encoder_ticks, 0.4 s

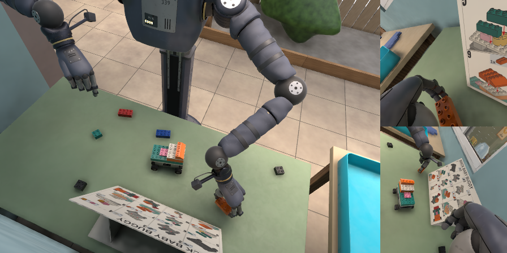R joints 95 64 -93 136 80 -54 21, 398 -130 334, 0 0 -100, 57 82 0, 28, tips 15 17 124, 15 76 126, 7 44 74, -10 40 66, -21 39 60. L joints 52 54 -86 89 28 -74 113, 528 398 49, 0 0 -100, -52 -85 0, 58, tips 15 -7 124, 24 -81 125, 6 -81 125, -10 -40 58, -21 -40 52. Torso joints 757. Base. Camera 831 290 883, -58 -11 -81, -29 96 8
3126,2775,993,3590,2961,1431,2282,28,15,17,124,15,76,126,7,44,74,-10,40,66,-21,39,60,2638,2659,1075,3060,2367,1205,3330,58,15,-7,124,24,-81,125,6,-81,125,-10,-40,58,-21,-40,52,757,0,0,2048

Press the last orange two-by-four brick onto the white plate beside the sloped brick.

3126,2774,993,3589,2961,1431,2281,29,15,16,124,15,77,126,7,44,74,-10,40,66,-21,39,59,2677,2720,1078,3287,2359,1130,3259,44,16,-28,123,23,-71,124,6,-69,122,-10,-42,57,-21,-41,51,757,0,0,2048
